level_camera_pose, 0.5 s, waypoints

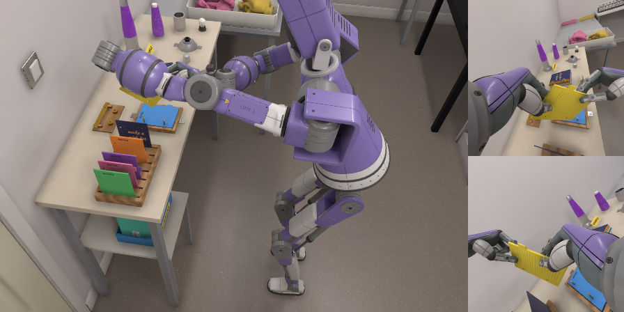R -234 913 1097, -90 21 -38, -40 -8 91, 0, tips 16 38 124, 23 53 126, 6 51 125, -12 49 122. L -316 874 1064, 23 96 14, 37 5 -93, 0, tips 14 -38 124, 24 -53 126, 6 -53 126, -10 -43 55. Base. Camera 2012, 1 77 64, 100 -2 0
R442728524410521462460492591000t500500500i500500500m500500500r500500500 L421719516523596514537505407000t500500500i500500500m500500500r500500500 B500500500

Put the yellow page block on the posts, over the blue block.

Rt503533483i496480491m499491495r501496498 L421718516523596514536505407014t500505500i500491499m499492500r500501504
